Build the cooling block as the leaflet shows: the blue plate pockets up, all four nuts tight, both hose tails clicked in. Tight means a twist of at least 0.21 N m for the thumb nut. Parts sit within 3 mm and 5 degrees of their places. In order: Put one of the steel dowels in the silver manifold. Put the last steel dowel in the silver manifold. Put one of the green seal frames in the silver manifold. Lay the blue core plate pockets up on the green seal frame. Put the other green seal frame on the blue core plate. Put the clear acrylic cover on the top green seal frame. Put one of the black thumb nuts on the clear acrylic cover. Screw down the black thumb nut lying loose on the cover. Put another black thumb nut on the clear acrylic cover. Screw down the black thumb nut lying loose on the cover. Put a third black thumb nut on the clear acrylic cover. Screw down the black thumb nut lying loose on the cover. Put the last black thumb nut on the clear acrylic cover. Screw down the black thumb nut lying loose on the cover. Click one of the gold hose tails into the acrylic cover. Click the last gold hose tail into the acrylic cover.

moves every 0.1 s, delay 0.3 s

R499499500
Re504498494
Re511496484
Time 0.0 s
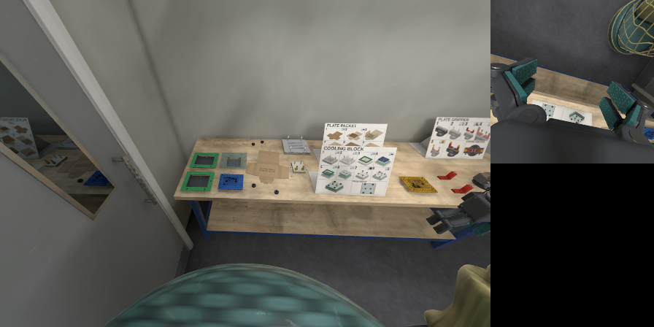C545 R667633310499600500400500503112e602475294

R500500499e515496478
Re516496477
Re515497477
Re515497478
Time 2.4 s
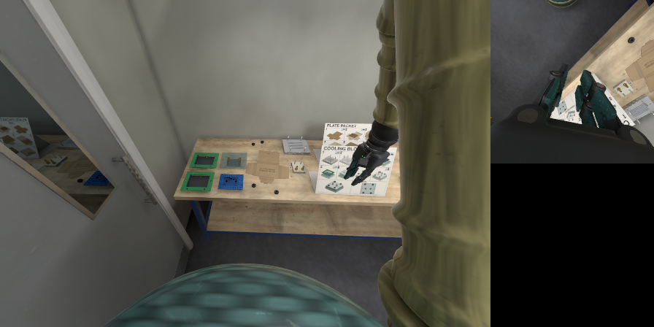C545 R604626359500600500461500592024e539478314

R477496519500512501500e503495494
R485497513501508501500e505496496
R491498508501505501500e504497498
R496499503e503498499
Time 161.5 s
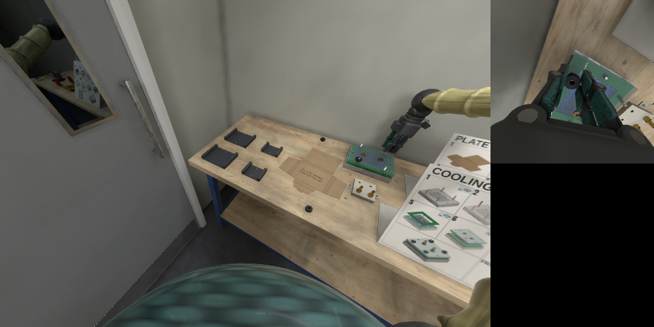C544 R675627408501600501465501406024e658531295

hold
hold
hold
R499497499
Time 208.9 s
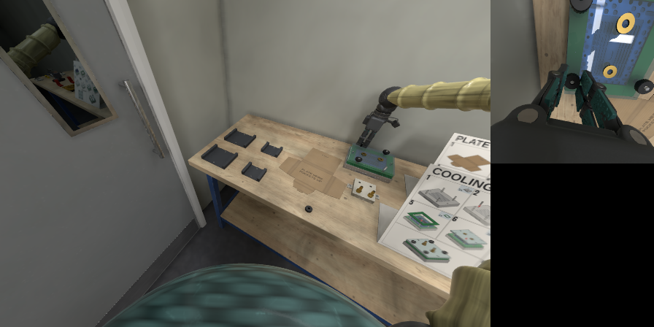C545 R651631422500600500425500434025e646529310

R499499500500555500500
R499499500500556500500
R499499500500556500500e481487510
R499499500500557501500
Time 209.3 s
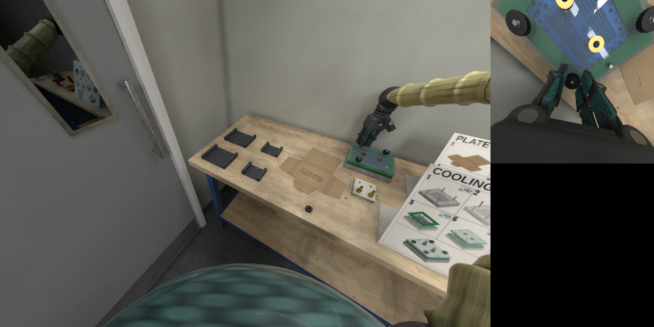C545 R651631422500600500401500510025e640524313

R499499500500558501500
R499499500500559500500e477488512
R499499500500559500500
R500499500500560500500
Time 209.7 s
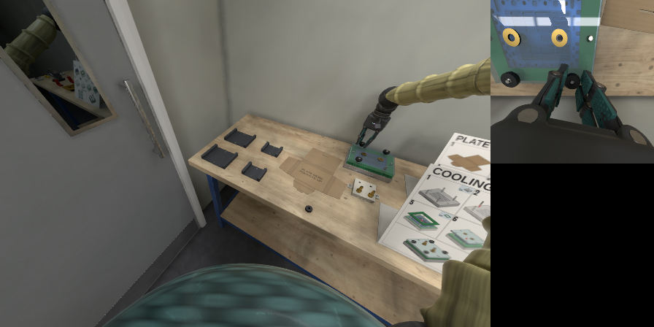C544 R651631422500600500442500582025e632518317

R500499500499560500500
R500499500499559500500e472493514
R500498500500558499500
R500498500500554499500
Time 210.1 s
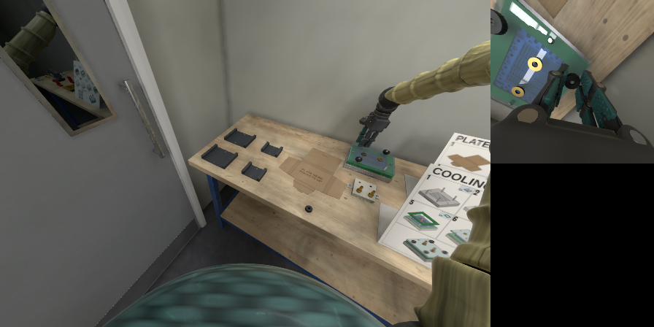C544 R651631423499600500527500596025e621513322

R500498500499546499500e477498512
R500498500500525499510
R500498500500495500500
R500499500500468500500
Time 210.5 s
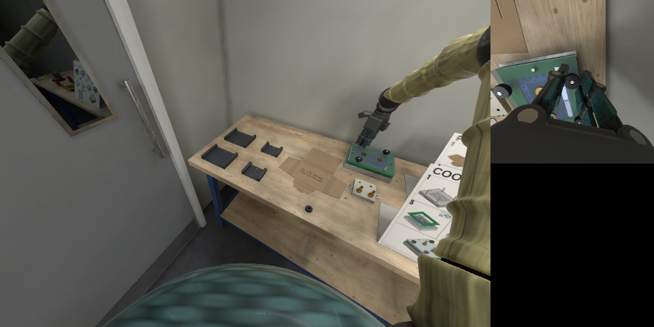C545 R651631422500600500590500545025e609510328

R499500499500451500500
R499500499500443499500
R500499499500441499500e530507485
R499500500500441500500
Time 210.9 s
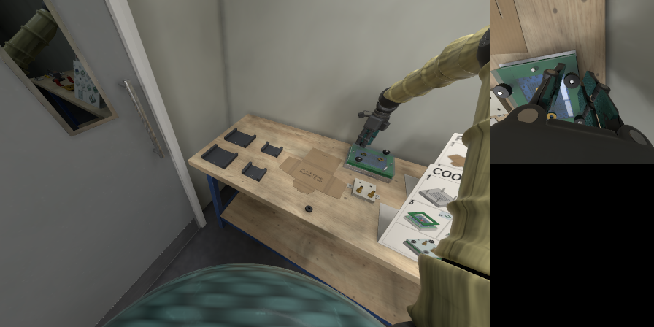C545 R652631423500600500580500560035e610510328

R500500500500441500500
R500500500500441500500e527512487
R498499500500440500500
R499499499500441500500
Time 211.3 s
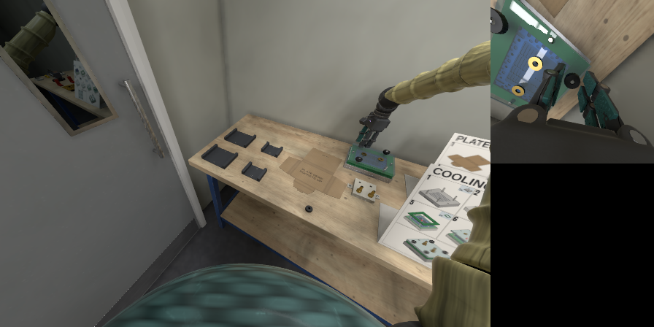C544 R651631423500600500505500600035e622513322

R499500499500442500500e522514489
R499500500500443499500
R500500500500444500500e519515491
R499499500500444500500
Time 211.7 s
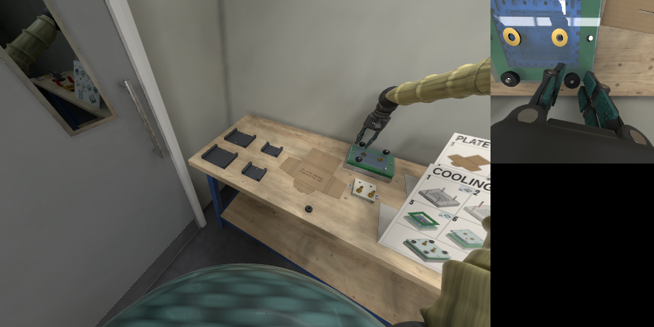C545 R652631422500600500425500567035e632518317

R499499500500446500500e517515491
R499500499500446500500
R500500499500446500500
R499499500501446500500
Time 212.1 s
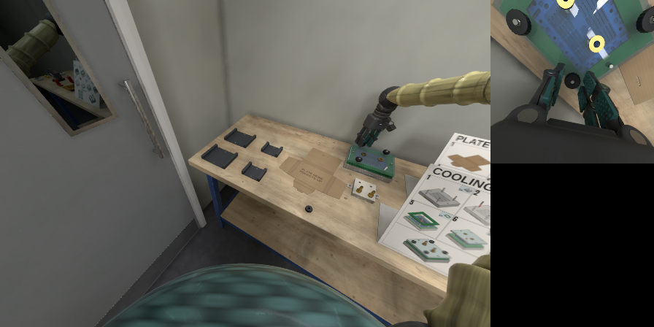C545 R651631423500600500401500489035e640524313

R499499500501452500500e511512494
R499500500500461499483
R500500500500488499500
R499499500500517500500e498497501
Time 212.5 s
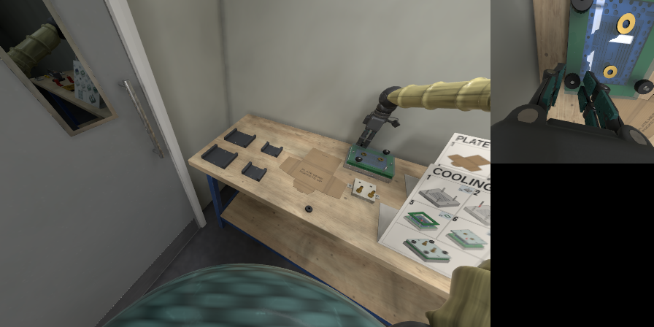C545 R651631422500600500439500421035e646530310

R499498500500539500500
R499498500500549500500
R499498500500553500500e489488505
R499498500500555500500
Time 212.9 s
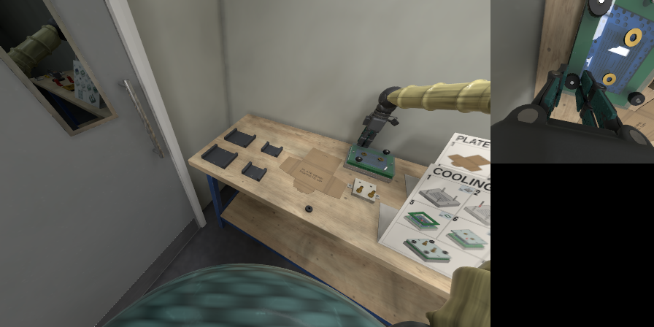C545 R652631422500600500442500419025e647531309

R500498500500554500500
R499498500500555500500e485486507
R499498500500557500500
R500498500500557500500
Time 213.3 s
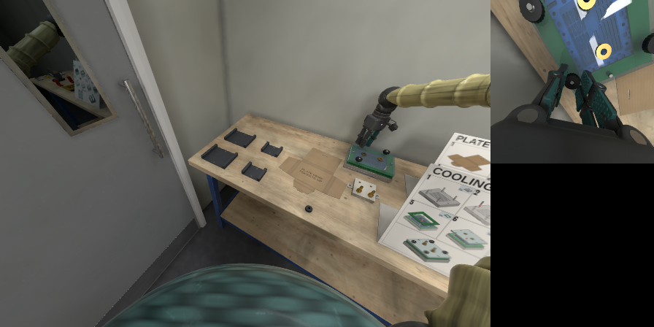C545 R651631422500600500401500485025e642526312

R500498500500557500500e481486509
R500498500500558500500
R500498500500559500500
R500498500500559500500e475487511
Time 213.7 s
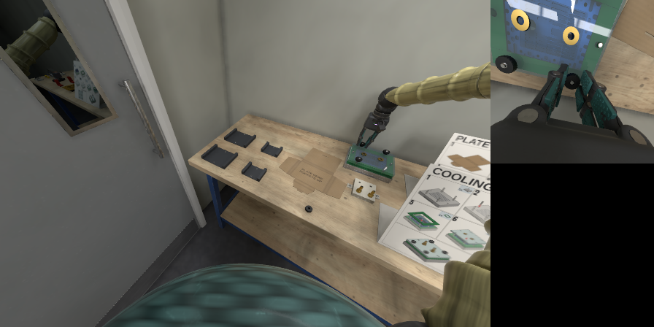C545 R651631422500600500423500564025e635520316

R499498500500559499500
R500498500500560499500e473489513
R500498500500560499500
R500498500500559500500
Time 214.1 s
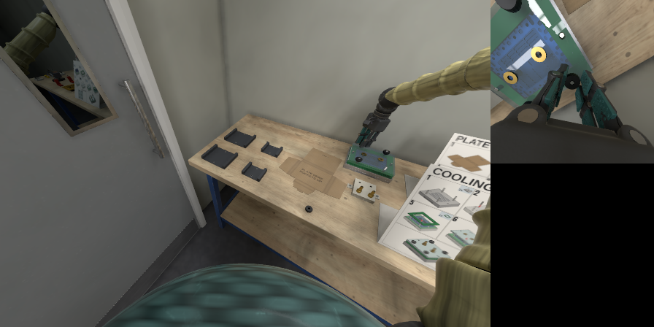C545 R651631422499600500500500600025e626515320

R500498500500556500500
R500498500500547500500e476497512
R500498500499535499500
R500497500499518499500
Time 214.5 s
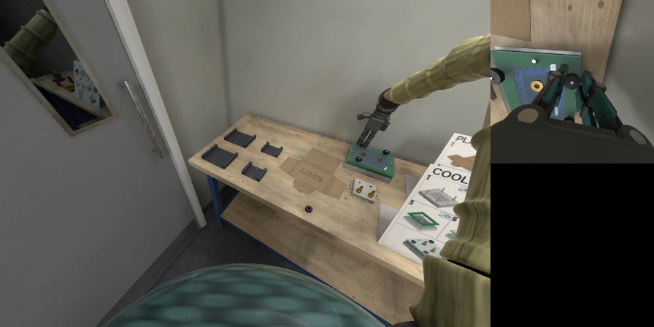C545 R651632423499600500578500563025e614511326

hold
hold
R500497499500485500510
R500498499500468500500e519500489
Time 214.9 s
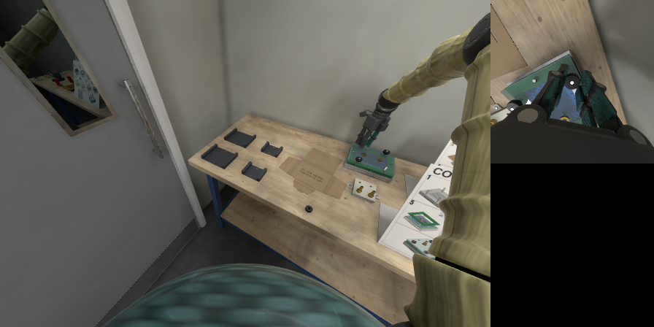C545 R651631422500600500597500525025e606510330

R499498499501454500500
R499500499500446500500
R499500500500442499500e529507485
R499500501500440499500
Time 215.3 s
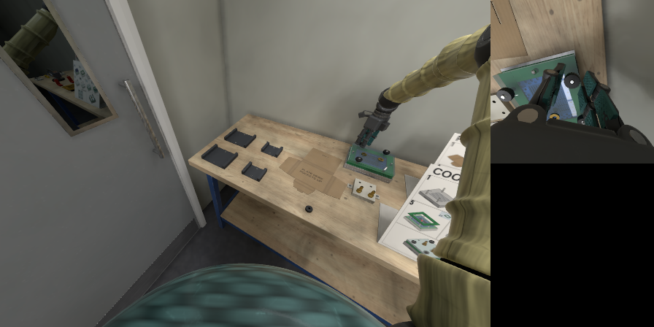C545 R652631422500600500585500553035e609510329

R500500499500441500500
R499500500500441500500e527511487
R499500500500441500500
R499499499500441500500
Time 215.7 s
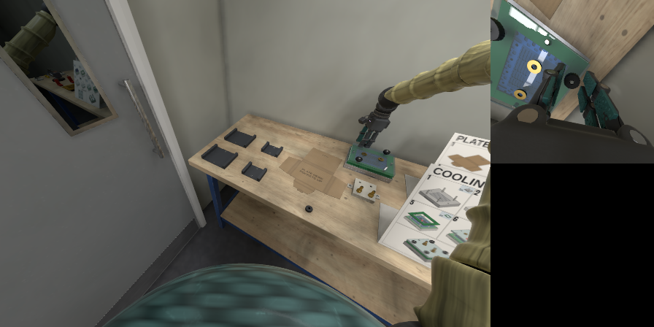C544 R651631423500600500513500599035e621513322

R499499499500442500500e523514488
R499500500500443500500
R500500500500444500500
R500500500500444500500e519516491
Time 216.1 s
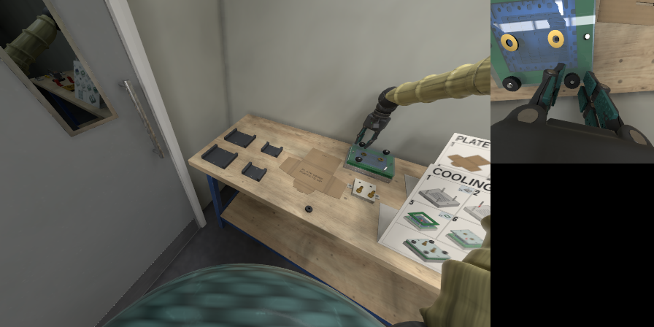C545 R651631422500600500431500573035e632518317

R499499500500444499500
R499500499500445499500
R499500500500446500500e514514493
R499499500500446500500
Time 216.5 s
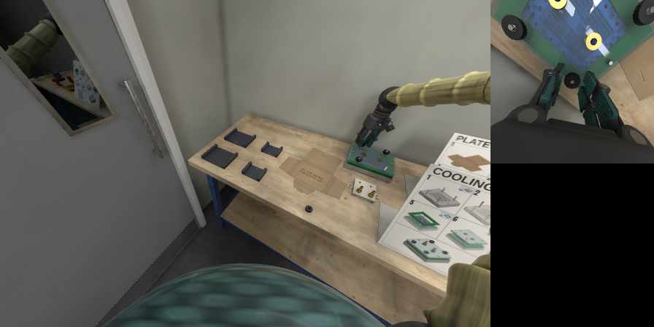C545 R652631422500600500400500497035e640524313

R500499500500450500500
R499500499500457500500e509511495
R499500499500476500483
R499499500500506500500
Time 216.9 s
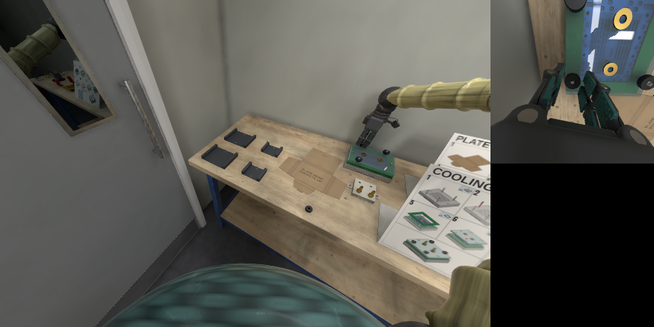C545 R651631423500600500433500426035e646530310

R499498500500531500500
R498498500500546500500e492490503
R499498500501552500500
R499498500500554500500
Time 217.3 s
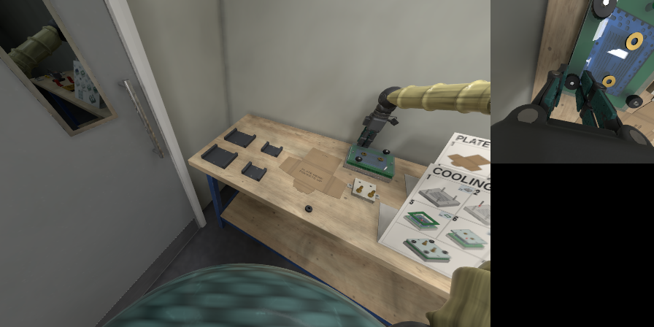C545 R651631423500600500446500416025e647532309

R499498500500554500500e487486507
R499498500500555500500
R499498500500556500500
R499498500500557500500e482486508
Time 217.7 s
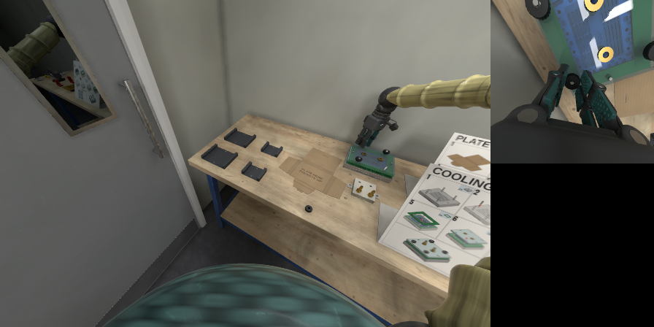C545 R651631422500600500403500477025e643527312

R499498500500557500500
R499498500500557500500
R499498500500558500500e479487511
R499498500500560500500
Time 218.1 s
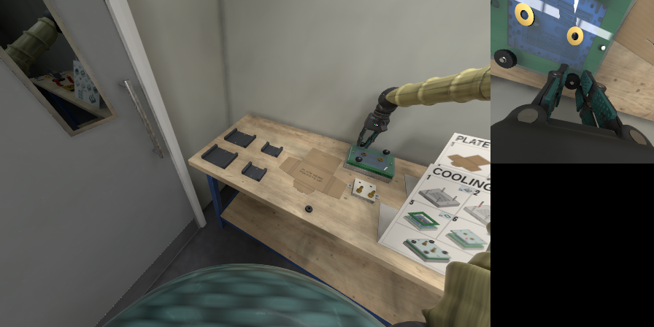C545 R651631422500600500418500558024e637521315

R500498500500559500500
R499498500500558500500e474489513
R499498500500559500500
R499498499500559500500
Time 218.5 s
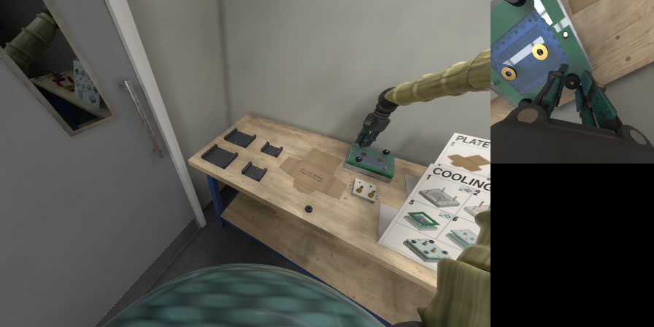C545 R651631422500600500492500600024e627515320

R499498499500559500500e471493514
R499498499499552500500
R499498499499540500510
R499498499499512499500
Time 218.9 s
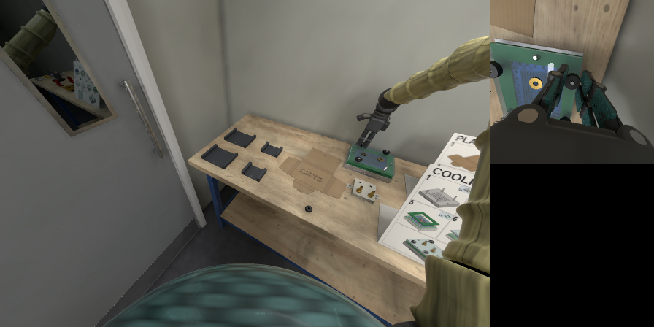C545 R651632422499600501572500569024e615511325

R499498499500482499500e510500495
R500499500500460500500
R501500499500447500500
R500501500500441500500e530508485
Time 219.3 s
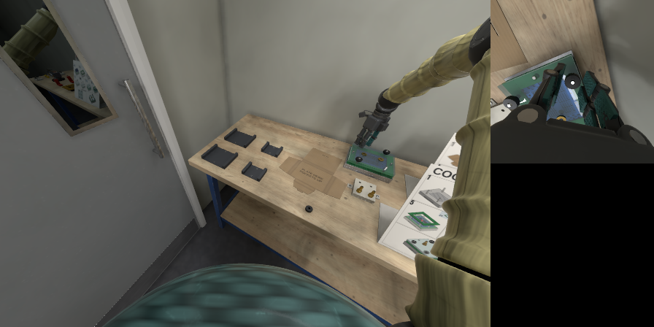C545 R651631422500600500593500537035e607510329

R499499500500441500500
R500499499500440499500e529510486
R499499500500440499500
R499500500500441500500
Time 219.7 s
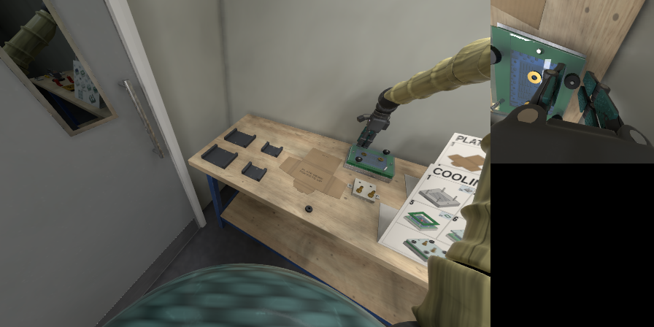C545 R651631422500600500539500592035e618512324

R499500500500441500500e526515488
R500500500500442500500
R500500499500442500500
R499499500500443500500e520515490
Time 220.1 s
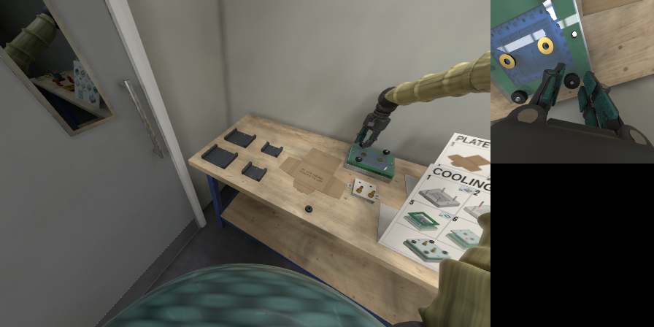C545 R651631422500600500453500588035e629516318

R498499500500444499500
R499499500500444499500
R499500499500445500500e516515492
R500500500500446500500
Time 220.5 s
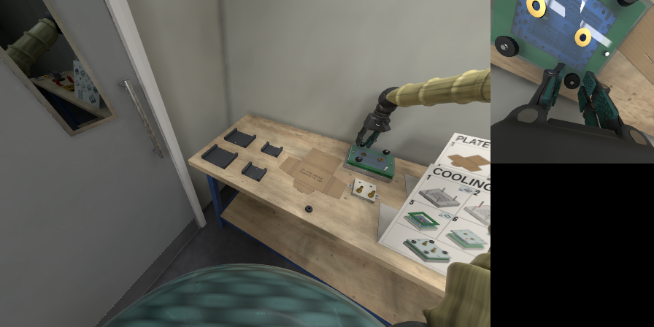C545 R651631423500600500402500522035e639523314

R500500500500446500500
R499499500500449500500e511512494
R499499499500456500500
R500499499500471500483
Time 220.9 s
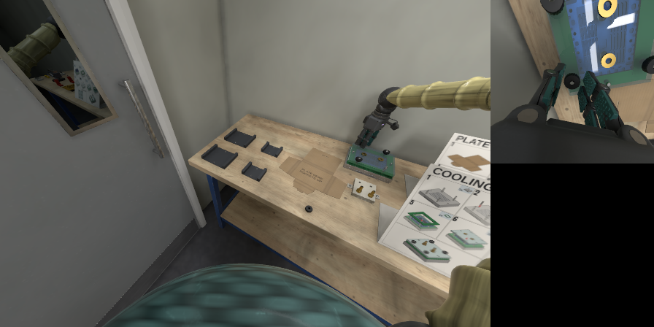C545 R651631423500600500418500443035e645528311

R499499500500500500500
R498500500500526500500e496495502
R499500500500544500500
R499500500500552500500e490489505
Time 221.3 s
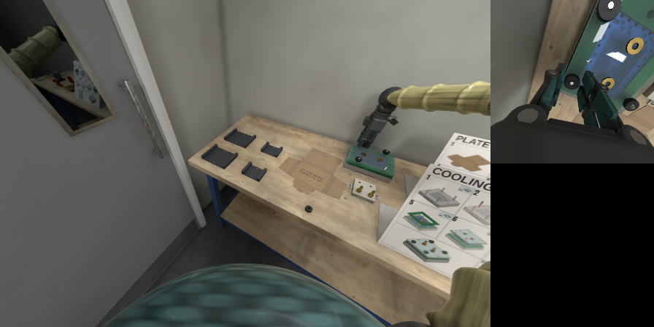C544 R652631422500600500458500409026e648533309

R499499500500555500500
R499499500500554500500
R499499500500554500500e486487507
R499499500500556500500
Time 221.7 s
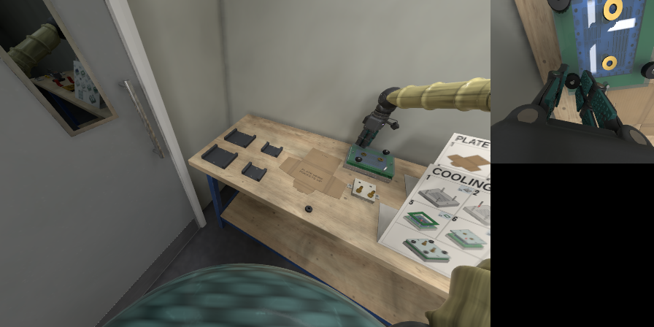C544 R652631423500600500411500454025e646529311

R499499500500557500500
R499499500500557501500e482487509
R499499500500557501500
R499499500500558500500e479487511
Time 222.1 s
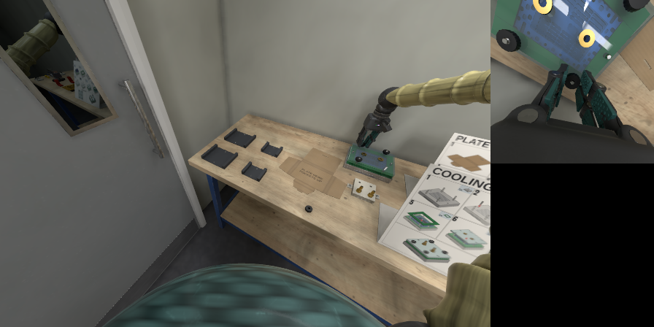C544 R651631423500600500406500534025e639523313

R499499500500559500500
R499499500500560500500
R499499500500560500500e474489513
R499499500500560500500
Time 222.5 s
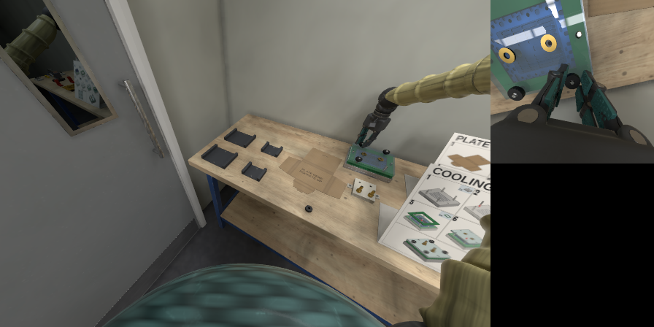C544 R651631423500600500465500594025e631517318

R499499500500559500500
R499499500500559500500e472493515
R499499500499553500500
R499499499499544500500
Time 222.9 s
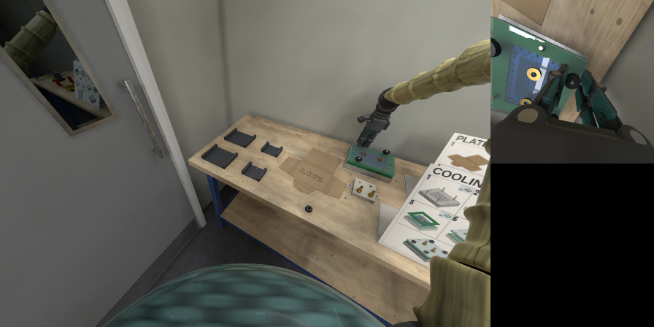C544 R651631423500600500552500586025e620512323

R499499499500528500500
R499498499500512500500
hold
hold
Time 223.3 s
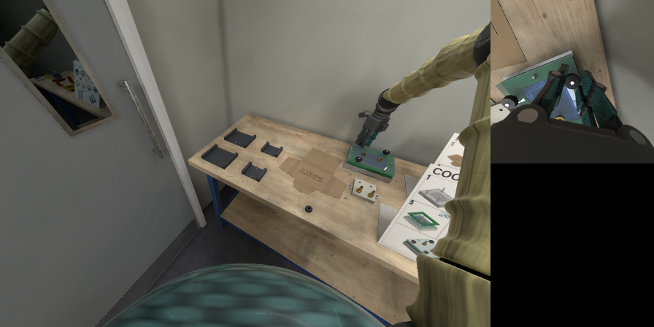C545 R651632422500600500595500530025e609510329

R499499500500484500510
R499499500499468500500e518503491
R499499499500454500500
R500499499500445499500
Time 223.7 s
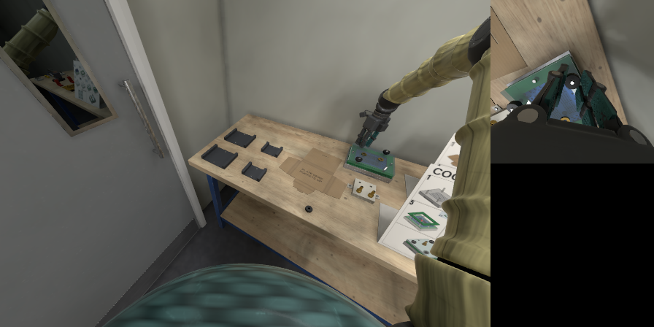C545 R651632422500600500596500527025e607510330

R500500500500442499500e529508485
R499500500500441500500
R500500499500441500500
R500499500500440500500
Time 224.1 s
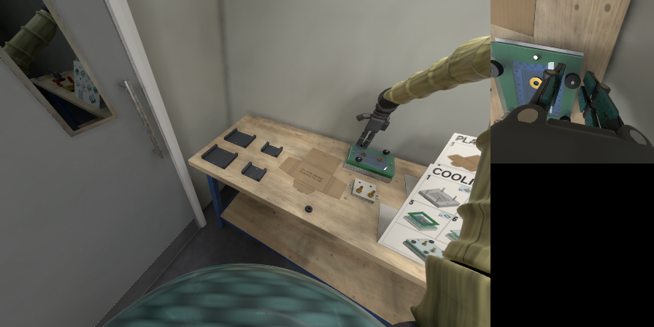C545 R651631422500600500554500584035e615511325

R499499500500441500500e526514488
R499499500500441500500
R500500499500442500500
R500500500500443500500e521515490
